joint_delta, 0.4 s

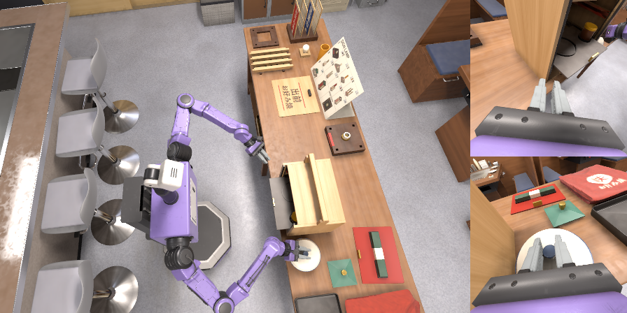R joints 45 48 123 104 -17 76 50, 660 -257 93, 86 -18 -47, -21 -98 0, 26. L joints 128 89 42 125 96 28 -29, 512 239 160, 60 -60 -53, -71 -70 0, 16. Torso joints 694. Base. Camera 349 -366 1602, 0 41 -91, 100 -8 -4

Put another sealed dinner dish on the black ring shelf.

R530615470728419769495488 L500502500501500501498500 B500500500
